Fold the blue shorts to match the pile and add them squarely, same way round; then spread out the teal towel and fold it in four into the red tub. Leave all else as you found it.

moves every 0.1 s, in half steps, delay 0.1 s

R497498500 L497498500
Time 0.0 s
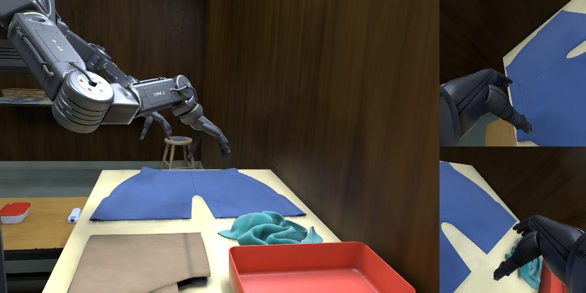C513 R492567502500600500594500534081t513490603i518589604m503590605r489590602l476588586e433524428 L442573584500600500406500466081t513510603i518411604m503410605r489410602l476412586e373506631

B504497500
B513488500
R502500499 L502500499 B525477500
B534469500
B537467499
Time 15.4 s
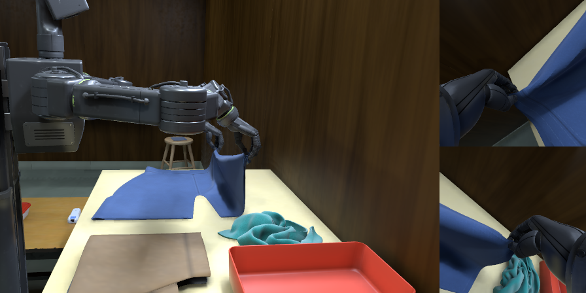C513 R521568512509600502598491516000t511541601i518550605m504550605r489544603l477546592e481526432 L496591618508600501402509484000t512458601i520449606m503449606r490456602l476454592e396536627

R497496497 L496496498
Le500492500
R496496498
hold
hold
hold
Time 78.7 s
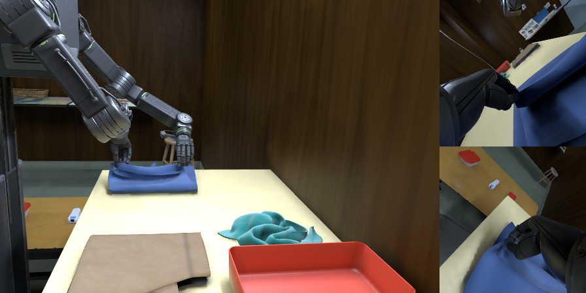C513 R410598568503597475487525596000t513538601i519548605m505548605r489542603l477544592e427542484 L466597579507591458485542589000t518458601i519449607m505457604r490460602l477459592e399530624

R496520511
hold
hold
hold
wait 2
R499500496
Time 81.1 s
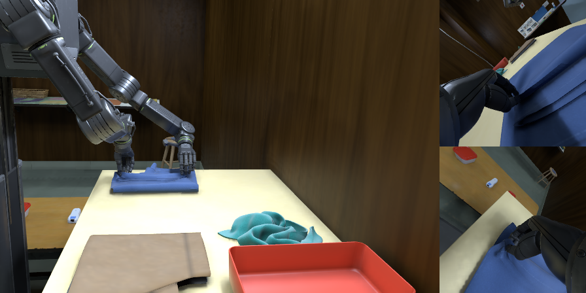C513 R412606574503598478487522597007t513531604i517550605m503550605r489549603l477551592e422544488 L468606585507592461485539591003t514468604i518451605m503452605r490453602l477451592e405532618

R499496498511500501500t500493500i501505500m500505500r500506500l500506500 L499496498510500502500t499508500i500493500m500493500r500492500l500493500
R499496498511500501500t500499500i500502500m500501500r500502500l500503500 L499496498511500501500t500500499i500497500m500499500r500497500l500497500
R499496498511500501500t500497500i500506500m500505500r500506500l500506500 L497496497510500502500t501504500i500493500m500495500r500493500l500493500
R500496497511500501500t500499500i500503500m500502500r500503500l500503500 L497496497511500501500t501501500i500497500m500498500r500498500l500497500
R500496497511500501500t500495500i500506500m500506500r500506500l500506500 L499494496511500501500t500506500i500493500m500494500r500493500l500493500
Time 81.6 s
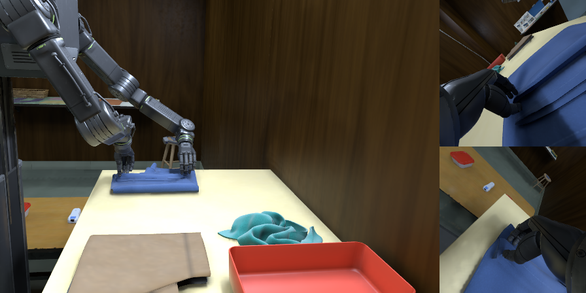C513 R412606574502599486487515598021t513523605i518556605m503556605r489556603l477558592e422545485 L468606585505594467484533593020t512477604i518444605m503444605r489444602l477442592e403531620

R502496496510500502500t500498500i500502500m500502500r500502500l500502500 L499494496514500501500t500502500i500498500m500499500r500498500l500498500
R502496496510500502500t500493500i500506500m500506500r500506500l500506500 L496494495515500502500t500507500i500494500m500494500r500493500l500493500
R503496495510500502500t500498500i500501500m500501500r500501500l500501500 L495494494518500503500t500502500i500499500m500498500r500498500l500498500e501482520
R503494495511500501500t500493500i500506500m500506500r500506500l500507500 L495492494518500503500t500507500i500493500m500493500r500493500l500493500
R503492495511500501500t500499500i500501500m500502500r500501500l500502500 L493492492518500503500t500502500i500499500m500498500r500499500l500499500
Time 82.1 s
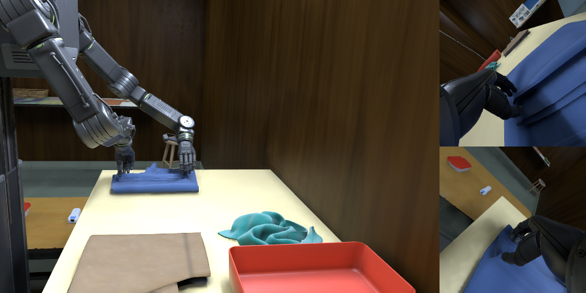C513 R413605574501600492487508599032t513517605i518561605m503561605r489562603l477563592e422545481 L467605585504597477484523596031t512483604i518439605m503438605r489438602l477436592e403528624

R503492495511500501500t500493500i500507500m500507500r500507500l500507500 L493492492518500503500t500507500i500493500m500494500r500494500l500494500
R505492493511500501500t500499500i500501500m500501500r500502500l500501500 L492492491518500503500t500502500i500499500m500499500r500499500l500499500
R508492493511500501500t500493500i500507500m500506500r500507499l500506500 L492490491518500503500t500507500i500493500m500493500r500493500l500494500
R508492493511500501500t500499500i500501500m500501500r500501499l500501500 L491490489518500503500t500502500i500499500m500498500r500498500l500499500
R509492492511500501500t500493500i500507500m500507500r500506500l500506500 L489490491518500503500t500507500i500493500m500493500r500493500l500494499
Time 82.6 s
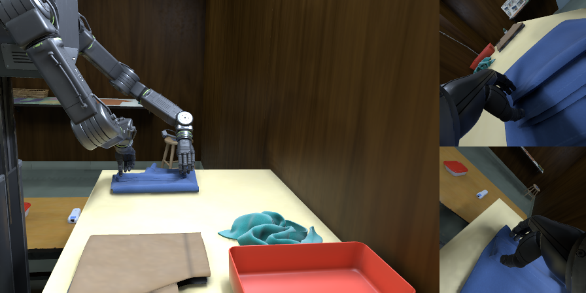C513 R414604573500600500487500599044t512511605i518568605m503567605r489568602l476570592e422545477 L466604584502599490484511598045t512489605i518432605m503432605r489431603l476429592e403525627

R509490492510500502500t500498500i500501500m500502500r500501500l500501500 L490490488518500503500t500502500i500498500m500499500r500499500l500499500
R509490492510500502500t500493500i500507500m500507500r500507500l501503500 L490488488518500503500t500507500i500493500m500493500r500493500l500494499
R511490491510500502500t500498500i500502500m500502500r500502500 L487488488518500503500t501502500i500498500m500498500r500498500l500498500
R511490491511500501500t500493500i500507500m500507500r500507500l500505498 L487486488518500503500t501507500i500493500m500493500r500493500l501495498
R511488491511500501500t500497500i500503500m500502500r500503500 L487486488517500504500t500503500i500498500m500498500r500498500l501498499
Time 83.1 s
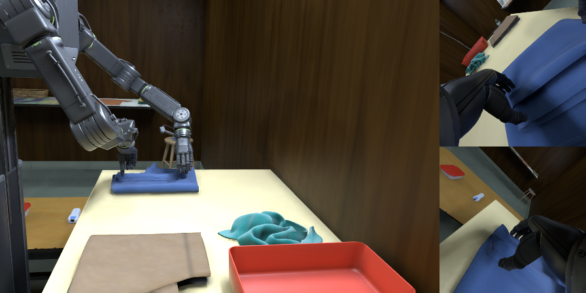C513 R416602573499600507487493599056t512505605i518573606m503574605r489574602l477575592e423545474 L464602583500600502483498599057t512495605i518426605m503426605r489425603l476424591e404521629

R512488490511500501500t500492500i500508500m500508500r500508500l500507497 L485488486517500504500t500508500i500493500m500493500r500493500l500494497
R512488490511500501500t500493500i500507500m500507500r500507500l499508497 L488488486517500504500t500507500i500494500m500494500r500494499
L491492489513500502500t500505500e514484501
Rl499505498 Ll499495498
Rl500502499 L496496495r500499500
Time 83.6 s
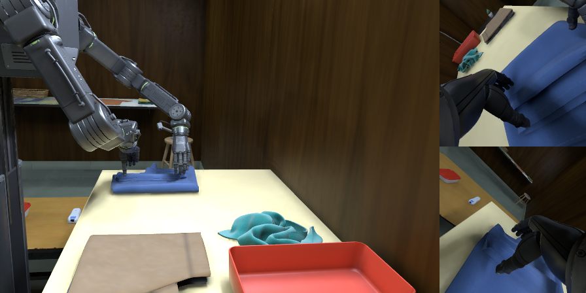C513 R418600571498599514487486598075t512496605i518583606m503583606r489583602l476582589e424544470 L462600581498599513484487598074t513504605i518417606m503418606r489417602l477421590e406518630

hold
Ll500498499
hold
Re510494502
Re522486504
Re532478507
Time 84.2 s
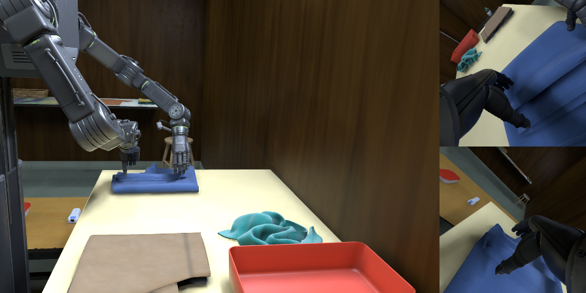C513 R418600571498599514487486598075t512496605i518583606m503583606r489583602l477583588e425544470 L462600581498599513484486598074t512504605i518417606m503417606r489417602l477417588e406518630

R502506496 L498508494
R505518493 L494520487
R508528491 L493528482
R509530492 L491530481
R508528493 L493528485
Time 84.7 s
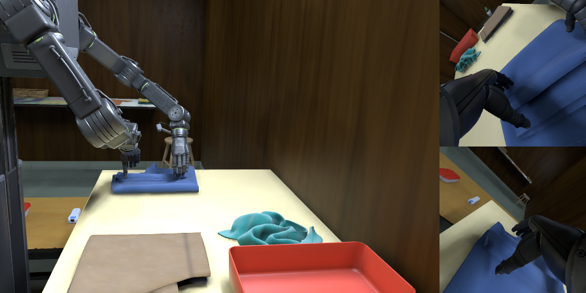C513 R419603571498599514487486598075t512496605i518583606m503583606r489583602l477583588e428541471 L462603579497599513484486598074t512504605i518417606m503417606r489417602l477417588e406520628

R505522496 L494522490
R501514502 L495514497
R500508506 L495506504
R496504514 L496502514
R494502521 L496500522
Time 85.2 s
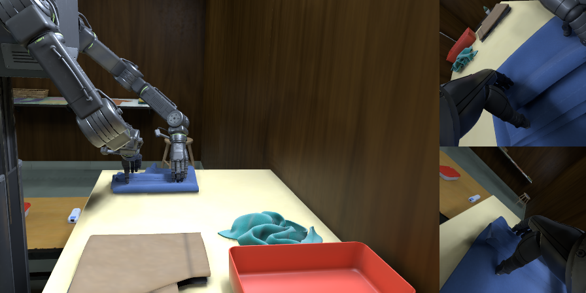C513 R420607571498599514487486598075t512496605i518583606m503583606r489583602l477583588e428542473 L461607578498599513484486598074t512504605i518417606m503417606r489417602l477417588e406521627

R491500529 L497500530
R489498536 L495500536
R486498542 L494500542
R484500543 L494500545
R483500544 L494500545
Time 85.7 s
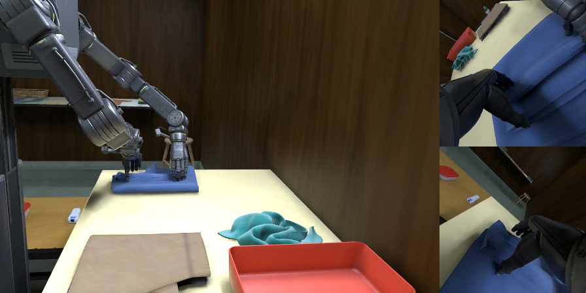C513 R419607577498599514487486598075t512496605i518583606m503583606r489583602l477583588e426543480 L460607585498599513484487598075t512504605i518417606m503417605r489417602l477417588e403521630

R483500541 L496498544
R484498540 L496498544
R484498540 L494498542
R484498540 L496498544
R484500543 L496498544
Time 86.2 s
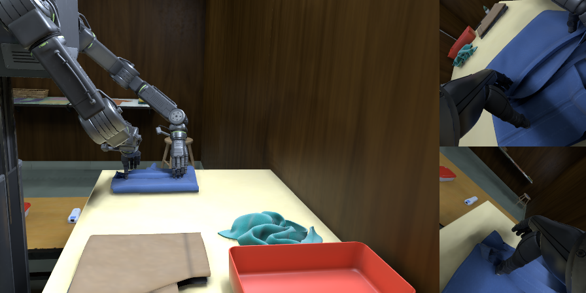C513 R416607586498599514487486598075t512496605i518583606m503583606r489583602l477583588e423543488 L459607594498599513484487598075t512504605i518417606m503417605r489417602l477417588e401520632

R484500543 L496498544
R483500544 L494500545
R484500540 L496498544
R485500537 L496498541
R488498529e497488537 L496498532
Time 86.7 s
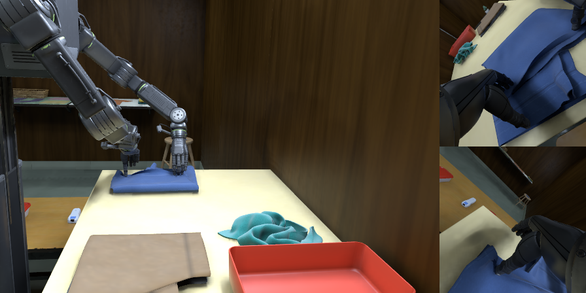C513 R413608595498599514487486598075t512496605i518583606m503583606r489583602l477583588e420542497 L459607603498599513484487598075t512504605i518417605m503417605r489417602l477417588e399519634

R489498520r500499500l500499500e504486529 L497498524r500501500l500501500e503494503
R494492511t500503501i499499500r500495500l500496502e507490518 L499494514t500497501i500502501r500505500l500504502
R495486504t500499500i499500500r500499500l500499501e502498506 L499486508t500501500i499500500r500501500l500501501
R497474500t500503500i500499500r500497500l500498501e498504494 L497472503t500496501i500502500m500501500r500504500l500501501
R499462498t501514501i500494501m500496500r500498500l500498501e492510488 L497460500t500502499i500498499m500500499r500499500l500498499
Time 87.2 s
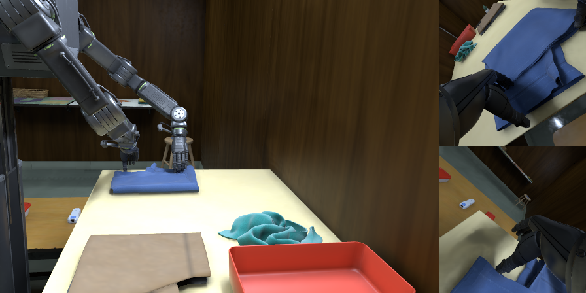C513 R411607598498599514487486598074t512496605i517583606m503583606r489581602l477581589e420541500 L459606607498599513484487598074t512504605i517418606m503417606r489419602l477420590e398517635

R499450498t500500499i500498500m500498500r501500500l500501500e497508484 L497448500t500499500i501500500m501500500r500501500l500499500
R499440498t500505501i500497501m500498500r500498500l500499500 L499440498t500486501i500507501m500504500r500502500l500501501
R497450497t500493499i500503499r500501500l500501500 L499448498t500499500i500503500m500502500r500499500l500499500
R499468496t500503500i500499500m500498500r500501500l500502499 L499466498t500491501i499505501m500504500
Rt501514500i500493501m500495500r500502500 Lt500508498i500496499m500499500
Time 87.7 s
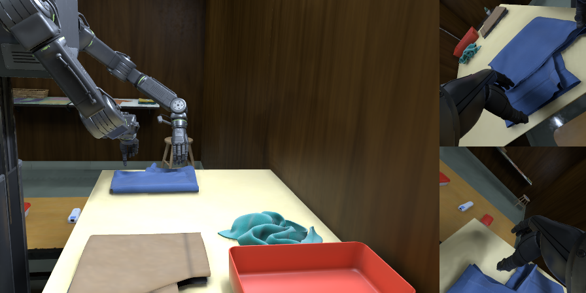C513 R411597599498599514487486598067t512501606i518580606m503581606r489579602l477578591e421542497 L458596608498599514484486598063t512497606i518422606m503420605r489420602l477419590e396512639

R499494498t501526498i500487501m500493499 Lt500505499i500498499m500499500
Rt500494499i500502499m500502500
hold
hold
R503494460t500493499i500502499m500501500r500499500l500501500 L489500491493500498500
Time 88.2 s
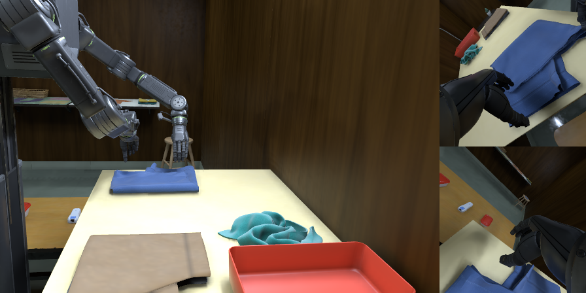C513 R411596599498599514487486598064t513503605i518579606m503580606r489581602l477580590e421542497 L458595608498599513484487598070t512502605i518420605m503419605r489419602l477419589e396512640

R508490427t500499500i500499500m500498500r500498500 L481502485485500498500
R513488396501498502500t500506501i500496501 L473506478478500496500
R514486388t500501500i500498500l500498501 L470508478475500495500
R512488389503498500500t500504500i500497500r500498500l500498501 L469512479472500495500
R512488394503498500500t501514500i500492500m500497500r500497500 L469516482472500495500
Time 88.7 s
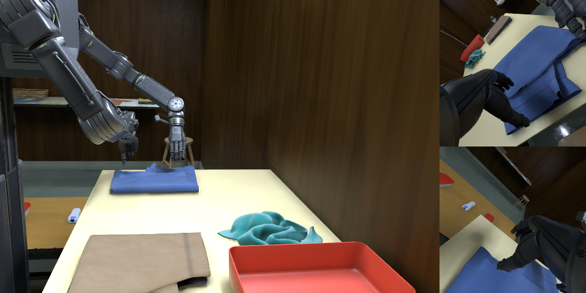C513 R413595584498599515486485598063t513502605i518577606m503579606r489579602l477579590e425544479 L455596604500600502484498599070t512502605i518420605m503419605r489419602l477419590e392514640

R511490400t500501500i500499500l500499501 L470518487472500495500
R512492407501496502500t500508500i500495500m500496500r500497500l500498501 L470520487472500495500
R512494413t499494499i500502500 L470520487472500495500
R511494419501496502500t500497499i500500499m500498500r500498500l500498501 L471522488473500497500
R511496424t500499500i500499500m500498500r500498500 L470526489482500497500
